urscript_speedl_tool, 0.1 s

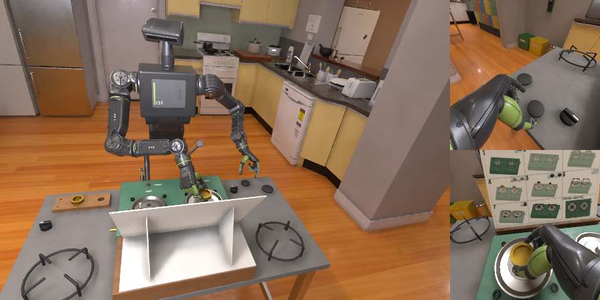R -14 683 811, 64 77 -7, -11 0 -99, 37, tips 17 10 125, 15 78 125, 6 45 63, -10 43 56, -22 42 51. L 207 751 1077, -15 77 -62, -97 1 24, 44, tips 15 -6 124, 15 -87 126, 6 -44 74, -10 -40 66, -22 -39 60. Camera 799, 5 50 87, 99 -11 0

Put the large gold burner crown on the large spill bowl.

speedl(in_tool([-0.005, 0.003, 0.005, -0.02, 0.03, -0.01]), a=5) # right
rq_move(198) # right
set_thumb([0.000, 0.000, 0.000]) # right
set_index([0.000, 0.000, 0.000]) # right
set_middle([0.000, 0.000, 0.000]) # right
set_ring([0.000, 0.000, 0.000]) # right
set_little([0.000, 0.000, 0.000]) # right
speedl(in_tool([0.000, 0.000, 0.000, 0.00, 0.00, 0.00]), a=5) # left
rq_move(138) # left
set_thumb([0.000, 0.000, 0.000]) # left
set_index([0.000, 0.000, 0.000]) # left
set_middle([0.000, 0.000, 0.000]) # left
set_ring([0.000, 0.000, 0.000]) # left
set_little([0.000, 0.000, 0.000]) # left
